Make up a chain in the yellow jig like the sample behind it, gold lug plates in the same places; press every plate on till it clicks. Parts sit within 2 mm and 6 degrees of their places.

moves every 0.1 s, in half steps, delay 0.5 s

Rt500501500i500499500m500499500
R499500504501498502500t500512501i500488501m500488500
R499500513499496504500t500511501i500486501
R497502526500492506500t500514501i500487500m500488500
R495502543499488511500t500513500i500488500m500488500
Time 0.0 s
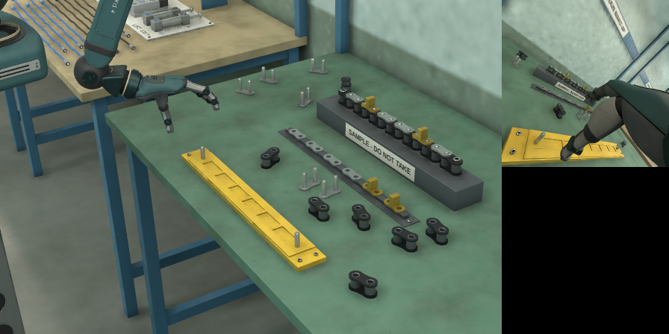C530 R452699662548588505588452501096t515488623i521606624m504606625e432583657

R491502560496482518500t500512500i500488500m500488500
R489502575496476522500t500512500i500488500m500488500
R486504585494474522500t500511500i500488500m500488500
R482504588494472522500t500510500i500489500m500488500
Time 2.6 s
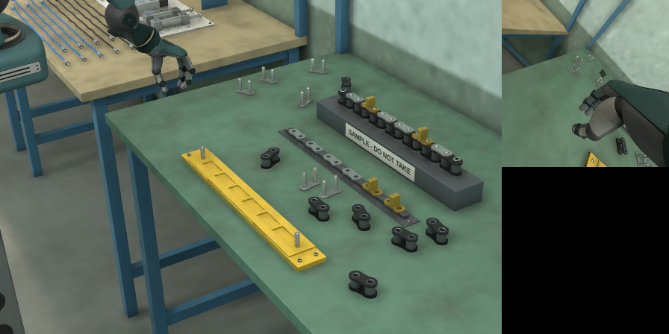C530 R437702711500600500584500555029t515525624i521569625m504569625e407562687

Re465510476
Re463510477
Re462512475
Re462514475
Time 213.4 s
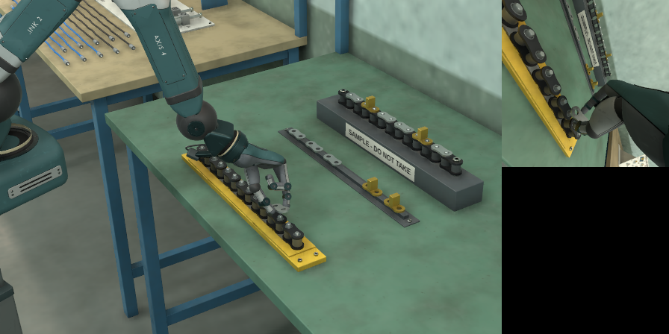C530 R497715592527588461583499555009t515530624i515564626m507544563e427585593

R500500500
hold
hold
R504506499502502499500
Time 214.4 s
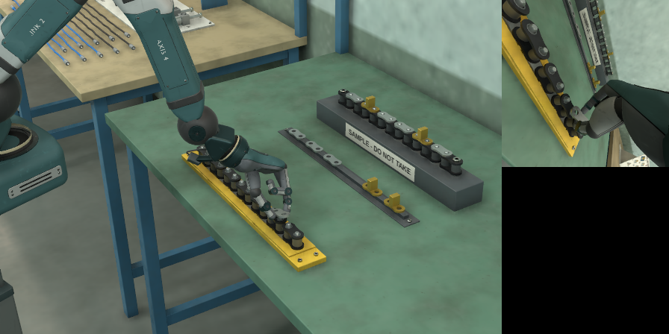C530 R498718591526588461584499554009t515530624i515564626m507544563e430588593

R499508498
hold
hold
R500500500
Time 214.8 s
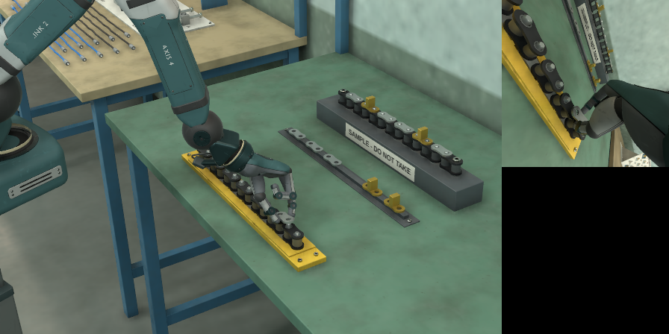C530 R500719591526588461585498553009t515530624i515564626m507544563e431589593

hold
hold
R500502500
Rt501506499i500493498m500501500
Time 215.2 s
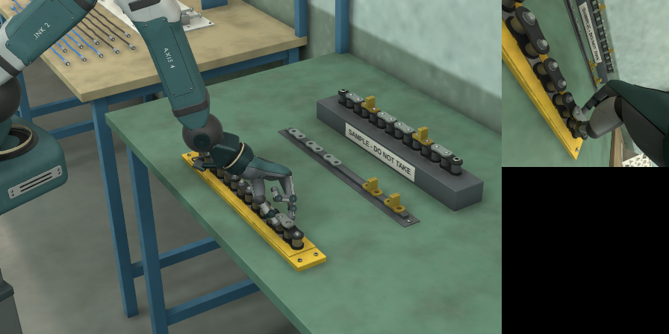C530 R500720591526588461585498553009t515530624i515564626m507544563e432590592

Rt500502500i500498500
R500498500t500499500i500501500m500499500
Rt500497500i500503500m500499500
R500496500t500501500i500499500
R500488500t500499500i500501500
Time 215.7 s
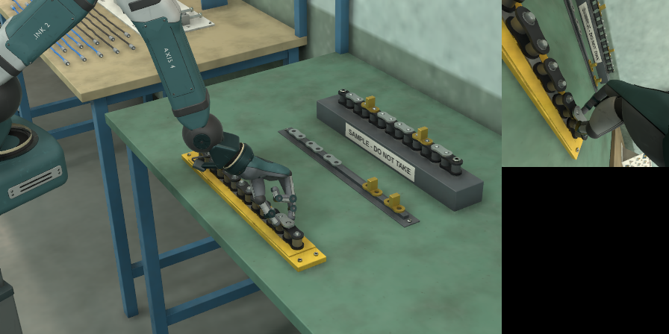C530 R500721591526588461585498553010t515530624i515564626m507544563e432590593

R502478501t500497500i500504500m500500504
R514468507
R532466512502500501500m499500508
R560478523503500505500
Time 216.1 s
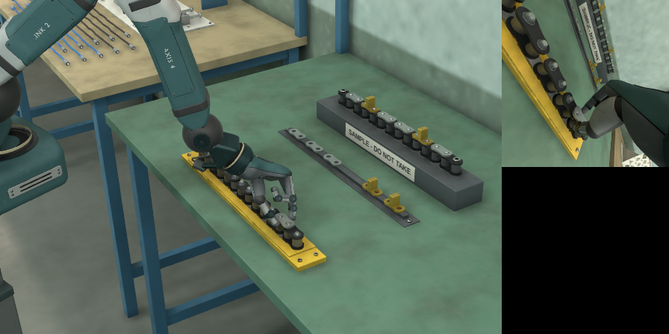C530 R500721591526588461585498553012t515528625i515566626m507544563e432590593

R586492533505500505500m500500506
R602502539507500504500m500500502
R609504541507502504500m500500502
R610504545507502504500m500500502
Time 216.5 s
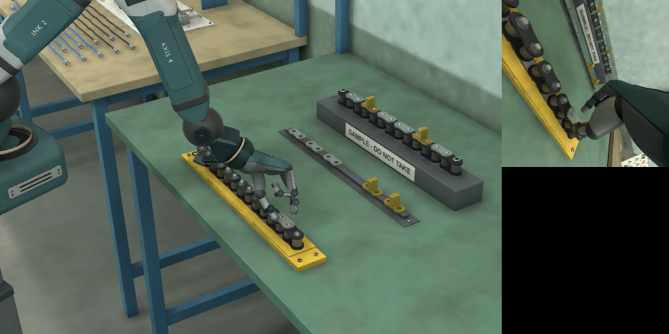C530 R502716592526588461584498554017t515525625i515569626m507543566e429587593

R610504545507502504500
R610504545507502504500
R608506545507504504500
R594514541507504502500
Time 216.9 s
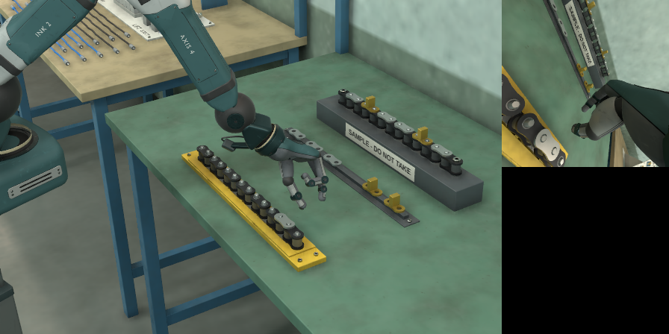C530 R517714597523590464585499553017t515524625i515570626m506543572e433591595

R577520533506504500500
R552520523
R531514514502500499500
R512508507
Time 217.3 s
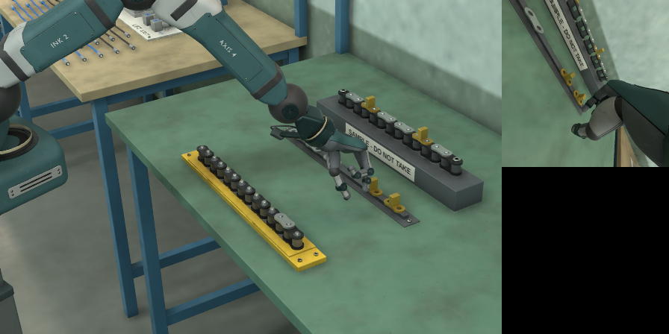C530 R539715606519593469586500552017t515524625i515570626m506543574e443604598

hold
hold
hold
R500510500
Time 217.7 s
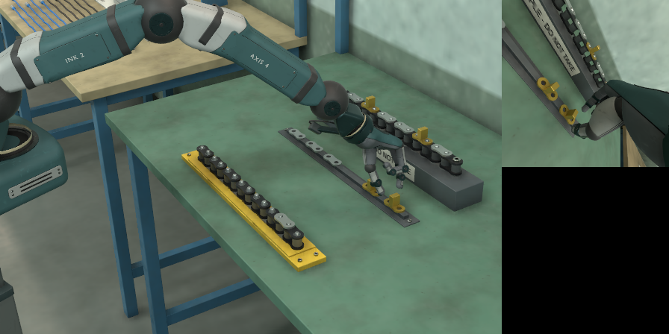C530 R556719613516595472587500550017t515524625i515570626m506543574e450622601

R500522500t500506500i500492500
R500528500
R502524499t500506499i500492499
R500514500t500505499i501492499
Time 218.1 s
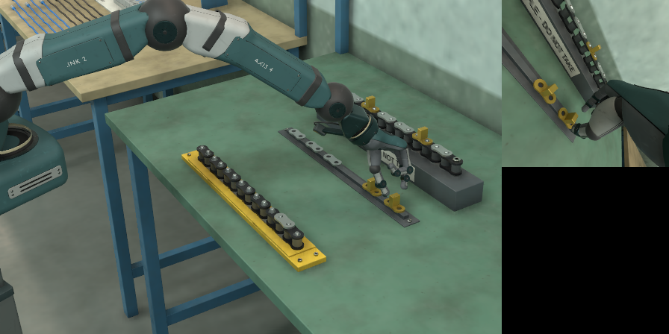C530 R557720613516595472587500550017t515524625i515570626m506543574e451623601

Rt500505500i500497500
R498502501t500503500i501495499
Rt501506498i502491497m500500497
Rt501507498
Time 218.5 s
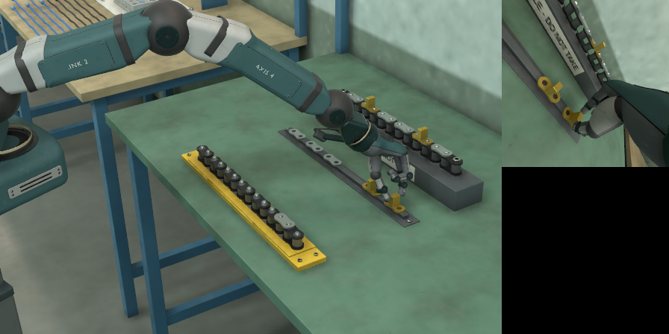C530 R557724613516595472587500550009t515529625i515564626m506543574e451625601

Rm500500497
R500498500t501507498m500500497
R500492500m500500497
R500478500m500500497
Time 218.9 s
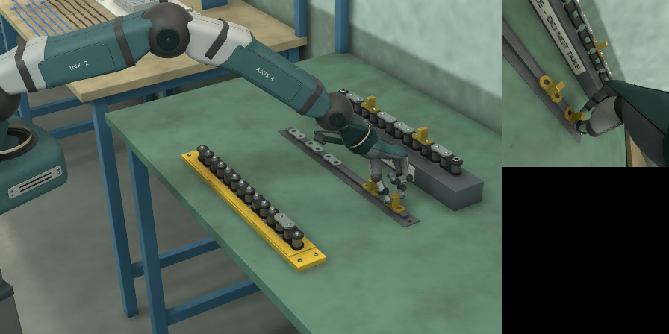C530 R557725613516595472587500550007t515531625i515562626m506543574e452626601

R500468500
R500474500i500493498m500500497
hold
Rt501508498m500500497
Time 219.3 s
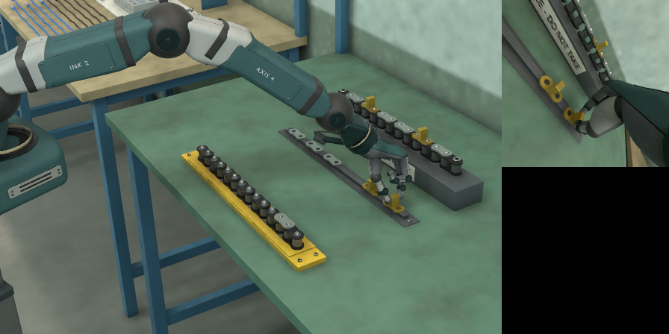C530 R557725613516595472587500550007t515531624i516561626m507543570e452626601

hold
R498498501m500501498
R491496498
R479496498
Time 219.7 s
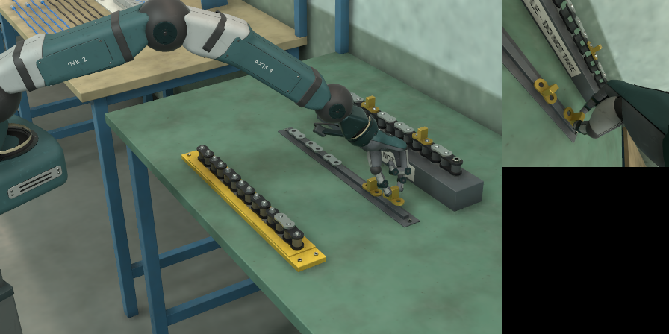C530 R557720613516595472587500550007t515530624i515561626m507543566e451623601

R459492494
R440488491
R418484489
R403484487
R392484486
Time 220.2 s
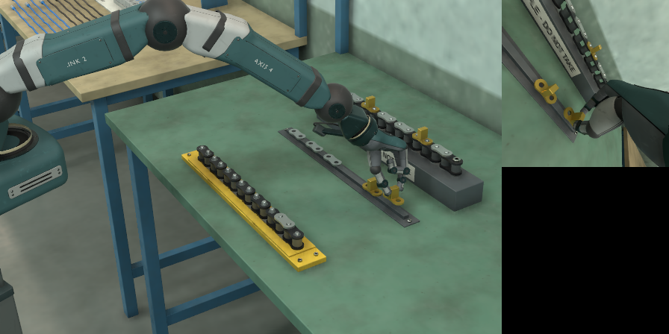C530 R556720613516595472587500550007t515531624i515561626m507544564e450622601

R392482486
R392482486
R392484486
R392484484
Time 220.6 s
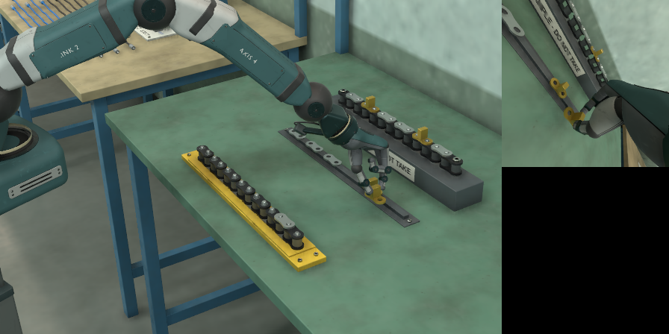C530 R545718612517595472587499550007t515531624i515561626m507544564e446610601

R394484485
R401486485
R414490488
R433500489498500501500
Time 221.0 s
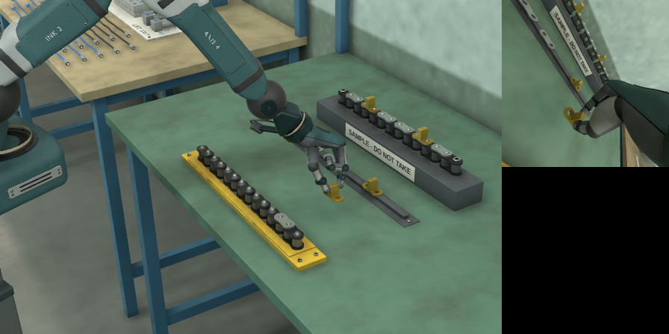C530 R523714609517595472587499550007t515531624i515561626m507544564e436595600

R455508494
R478512496
R493510498
R499508498
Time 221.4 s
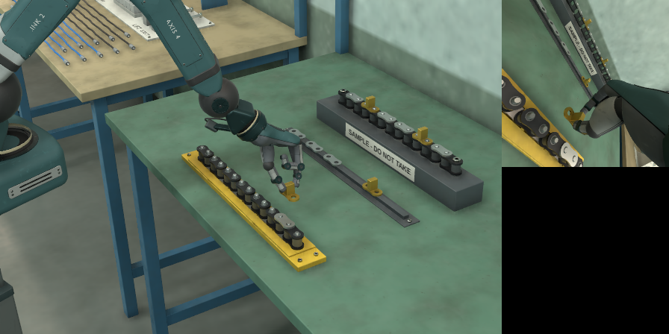C530 R499711606517595472587499550007t515531624i515561626m507544564e423582598

R500506500
hold
R501502502
R500500500500500500500
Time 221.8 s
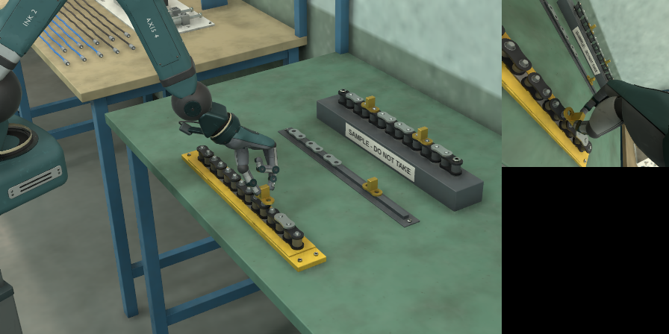C530 R491712605517594472587499550007t515531624i515561626m507544564e422581598

R500500500
hold
hold
R508502498501502504500
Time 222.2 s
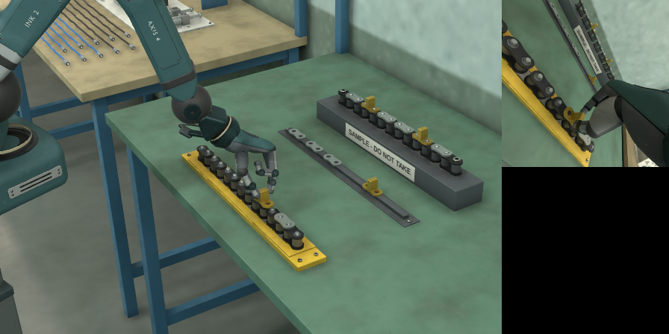C530 R491713605517594472587500550007t515531624i515561626m507544564e423582598

R514506496502504506500
R514508496
R508508498
R504508499
R499508498
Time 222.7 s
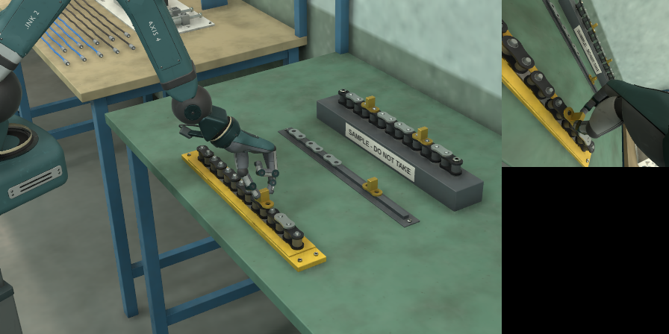C530 R491713605516595472587500550007t515531624i515561626m507544564e423582598

hold
R500502500
hold
hold
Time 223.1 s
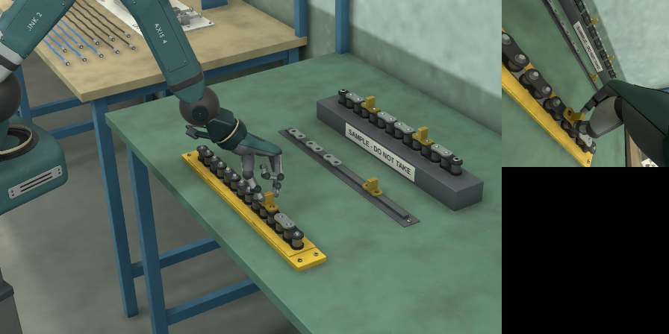C530 R493715604514595472587502548007t515531624i515561626m507544564e425584598

R500500500
R500502500t502506498i501495498m500500499
Rt500502500i500498500
R500498500t500499500i500501500m500500501
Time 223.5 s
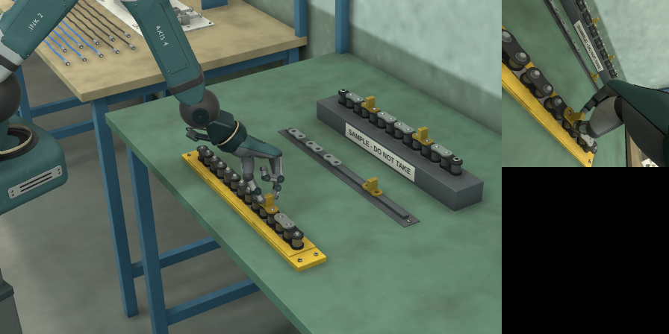C530 R493716604514595472587502548007t515531624i515561626m507544564e426584598

Rt500497500i500503500m500500501
R500496500t500500499i500501500
R500488500t500498500i500502500
R501476502t500493500i500508500m500500502
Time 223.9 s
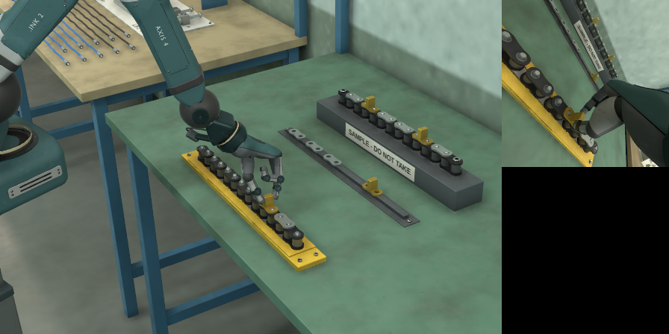C530 R493716604514595472587502548008t516530624i515561625m507544563e426584598

R506464509m500499505
R514462521502498501500t500496500m500499504
R529478546504496501500m499500506
R541500568505494503500m499500506
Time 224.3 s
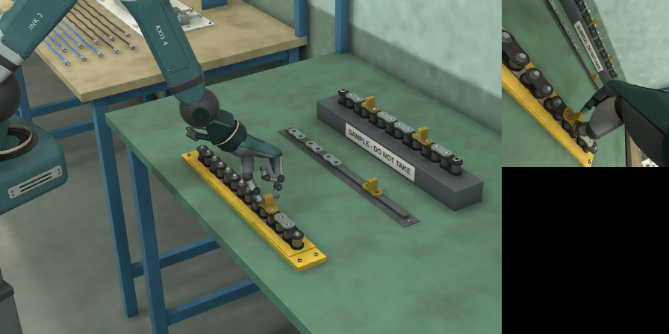C530 R493715604514595472587502548011t515528624i515563626m507544564e426584598

R552518583507494504500
R559524594507494504500m500500502
R560526598509494502500m500500501
R558528600509496502500
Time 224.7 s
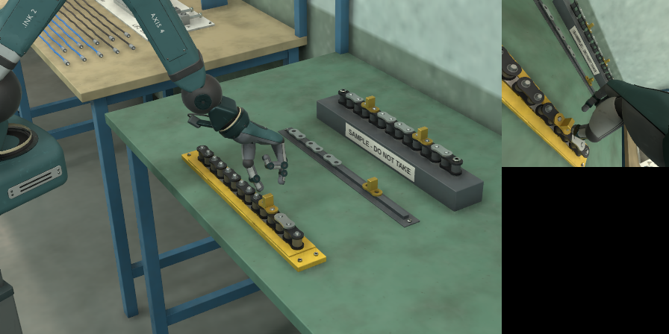C530 R495709607514595473587501549020t515522624i515571626m507543568e421581598

R558528600509496504500
R560528600507496504500
R558528598507498502500
R557528596509500502500
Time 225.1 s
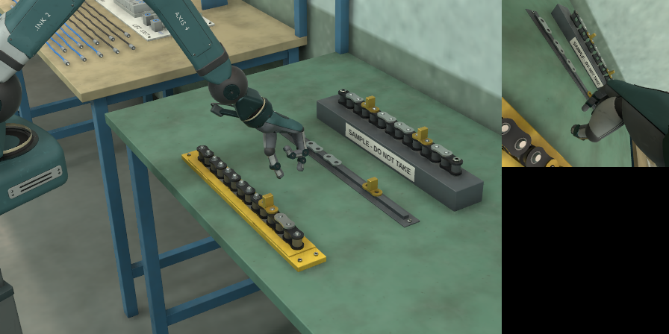C530 R506712624512597478585502553020t515522624i516572626m506543574e427586604

R550526586509500502500
R542526570506500500500
R528522548504500501500
R517516531
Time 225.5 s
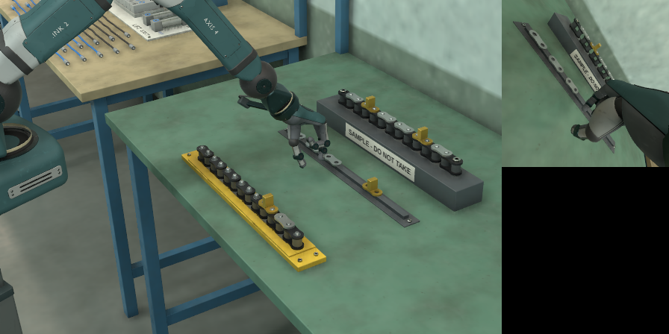C530 R518718644509598483583501555020t515522624i516572626m506543574e435598613

R506508515
hold
hold
hold
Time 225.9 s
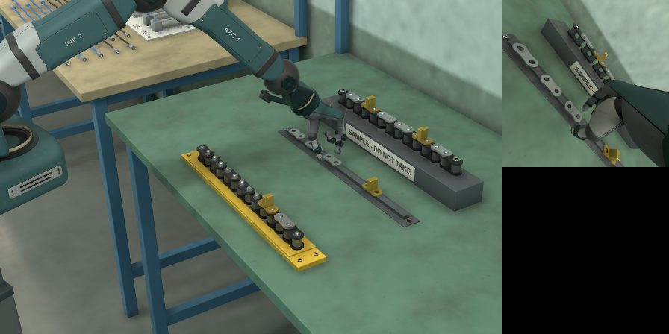C530 R529724661507599488583501555020t515522624i516572626m506543574e442614622

R500506500
R500514500t500505500i500495500
R500518500
R500518500i500494500
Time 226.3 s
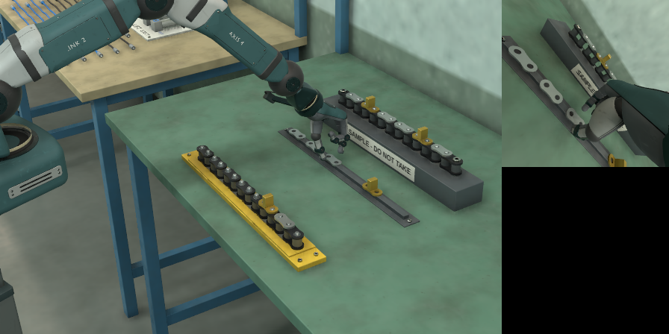C530 R529725663507599489583500555020t515522624i516572626m506543574e442616623

R500512500t500504500i500494500
Rt500504500i500494500
Ri500494500
Ri500496498
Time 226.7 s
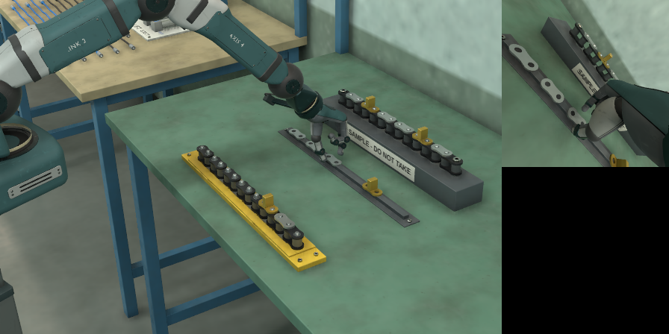C530 R530728663507599489583500555015t515526624i516568626m506543574e443617623

Rt500506498i501492497m500500497
Rt500508498
R500496500t500509497i501492498m500500497
R500490500m500500497
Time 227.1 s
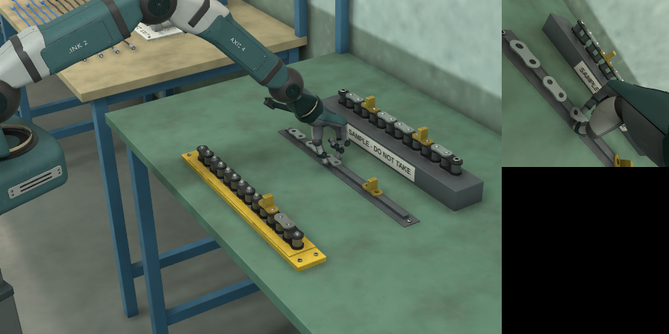C530 R530729663507599489583500555011t516528625i516564626m506543574e443618623

R500478500t501509498m500500497
R500470500m500500497
R500478500
Rt500502500i500497500m500500497
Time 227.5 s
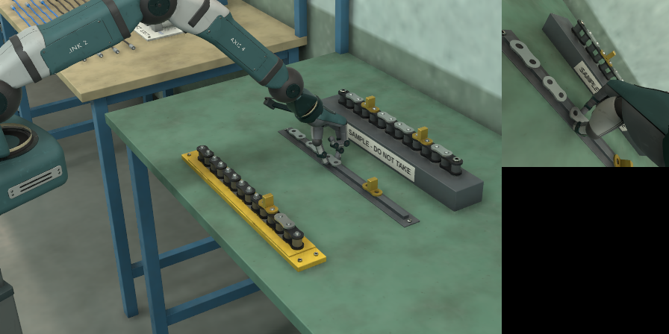C530 R530729663507599489583500555010t515528624i516562625m506543571e443618623

R500500500t499498502i499502502m500500507
Rt499499502i499501502m500500507
Rt499501501i500499501
Rt500504500i501496500
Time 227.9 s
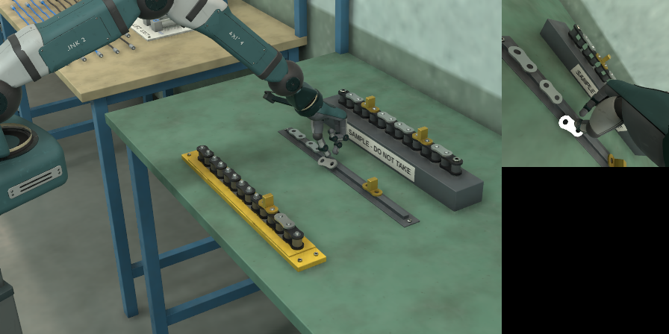C530 R530724663507599489583500555000t516536623i517555623m506544568e442615623

Rt500496500i500501500
Rt500483500i499519500
hold
hold
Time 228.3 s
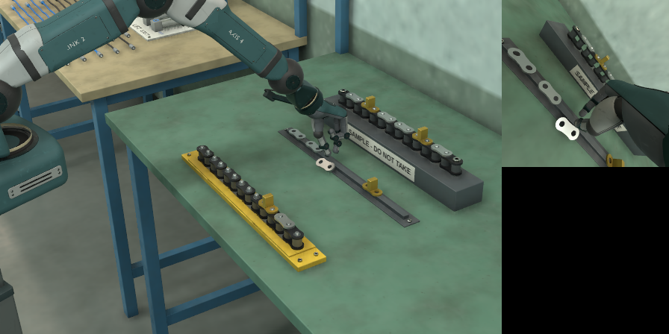C530 R530724663507599489583500555000t515535624i516557626m506543573e442615623

hold
hold
hold
hold
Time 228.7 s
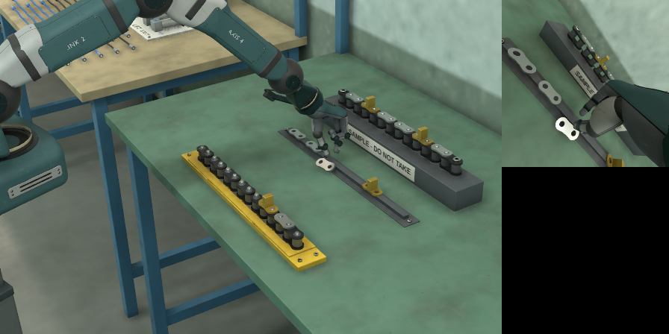C530 R530724663507599489583500555017t515524624i516568626m506544574e442615623

R500498500
R500486500
R500472500
R500464500
R500466500
R500478500
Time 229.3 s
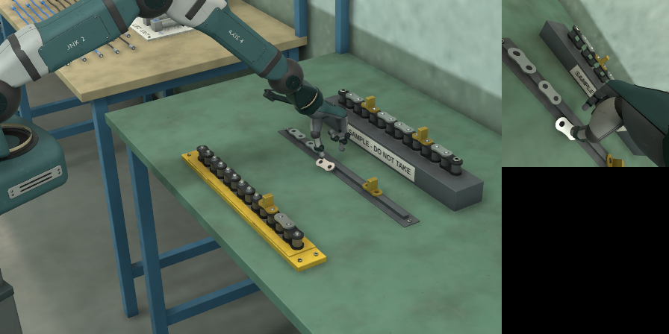C530 R530724663507599489583500555024t515520624i515574626m506544574e442615623

R500490500
hold
hold
R491500496t500496500i500505500
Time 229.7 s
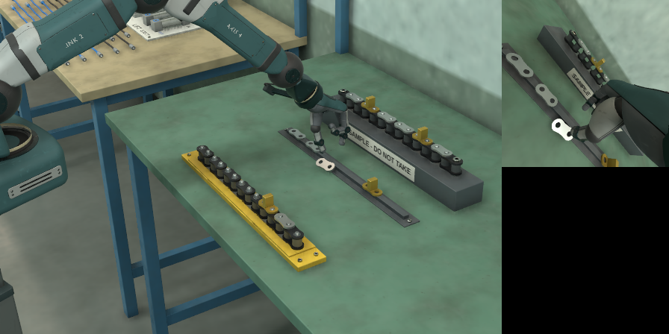C530 R530719663507599489583500555024t515520624i515574626m506544574e440612622

R479500493499498498500t500495500
R459500488499496498500
R442500485498494499500i500502500
R421500478496492499500
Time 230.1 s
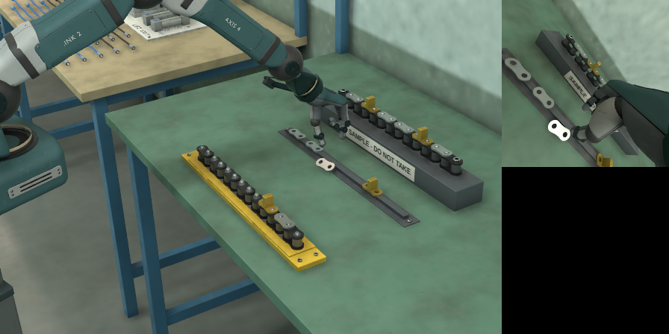C530 R530717663507599489583500555024t515520624i515574626m506544574e440610622

R406500474495490497500
R399500471495490497500
R399500471495490497500
R413500476496492499500
